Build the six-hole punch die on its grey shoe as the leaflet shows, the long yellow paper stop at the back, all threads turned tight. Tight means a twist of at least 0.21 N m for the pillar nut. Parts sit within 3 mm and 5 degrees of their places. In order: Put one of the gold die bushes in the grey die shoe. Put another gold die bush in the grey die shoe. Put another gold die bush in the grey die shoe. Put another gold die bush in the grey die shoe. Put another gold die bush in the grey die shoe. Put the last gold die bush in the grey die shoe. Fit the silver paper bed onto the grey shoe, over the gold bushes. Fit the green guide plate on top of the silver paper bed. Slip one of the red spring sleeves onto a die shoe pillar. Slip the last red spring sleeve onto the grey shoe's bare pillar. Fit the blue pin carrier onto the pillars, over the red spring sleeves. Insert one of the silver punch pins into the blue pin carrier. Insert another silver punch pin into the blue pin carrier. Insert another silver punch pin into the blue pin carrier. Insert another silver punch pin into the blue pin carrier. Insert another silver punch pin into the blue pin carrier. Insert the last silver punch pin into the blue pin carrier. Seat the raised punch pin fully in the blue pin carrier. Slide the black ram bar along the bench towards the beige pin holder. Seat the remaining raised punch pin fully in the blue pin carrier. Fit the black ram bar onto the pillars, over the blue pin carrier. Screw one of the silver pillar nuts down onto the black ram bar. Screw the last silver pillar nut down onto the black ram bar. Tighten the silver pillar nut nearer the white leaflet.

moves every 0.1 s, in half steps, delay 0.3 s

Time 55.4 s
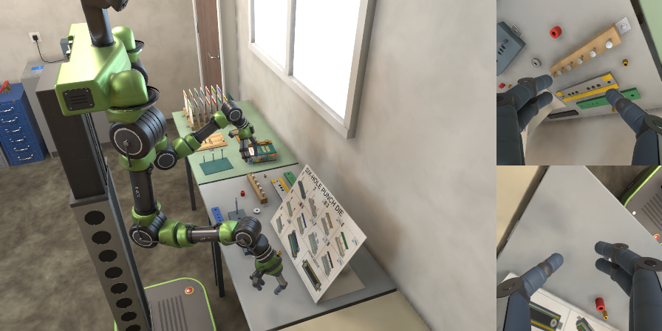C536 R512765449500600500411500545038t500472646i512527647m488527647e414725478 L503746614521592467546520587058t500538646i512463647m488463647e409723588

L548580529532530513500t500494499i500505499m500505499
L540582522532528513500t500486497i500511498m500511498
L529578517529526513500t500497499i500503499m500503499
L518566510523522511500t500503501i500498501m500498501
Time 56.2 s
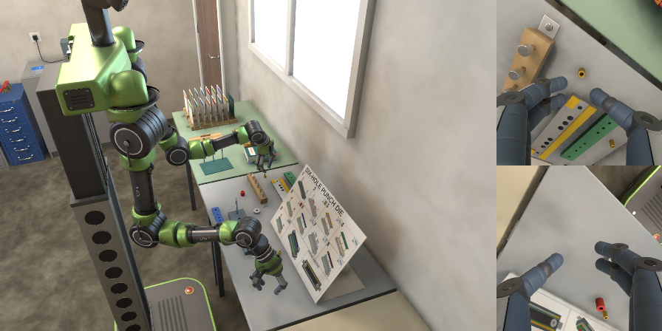C536 R512765449500600500411500545038t500472646i512527647m488527647e414725478 L517769623502600496569501573030t500523644i512476646m488476646e420720589

hold
hold
L497510499t500496500i500505500m500505500
L494518499t500495500i500506500m500506500
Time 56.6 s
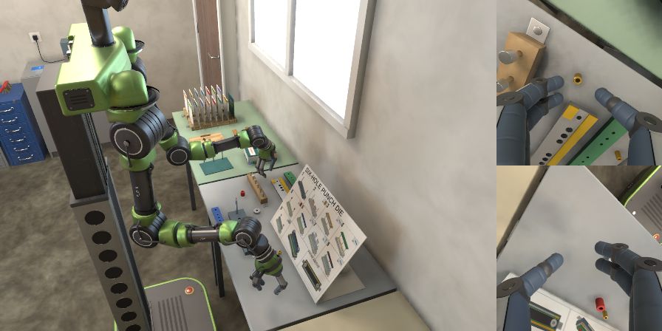C536 R512765449500600500411500545038t500472646i512527647m488527647e414725478 L517773623500600500572500569038t500528645i512473647m488473647e421720589

L494524499t500495500
L496524500t500495500i500505500m500505500
L497520499t500497499i500503499m500503499
L497516499t500496499i500504499m500504499
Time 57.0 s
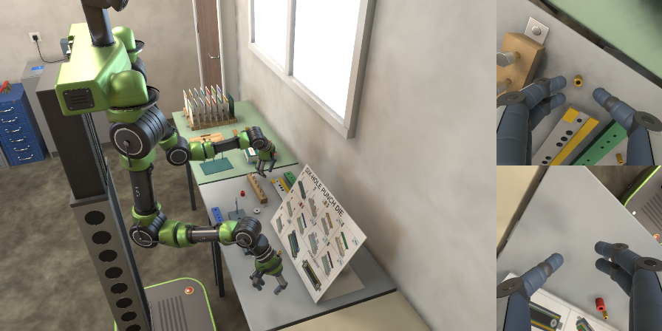C536 R512765449500600500411500545038t500472646i512527647m488527647e414725478 L517775623500600500572500569030t500525645i512477647m488477647e421720589

L497508499500500500500t500499500i500502500m500502500
Lt500497499i500503499m500503499
Lt500501500i500499500m500499500
Lt500500501
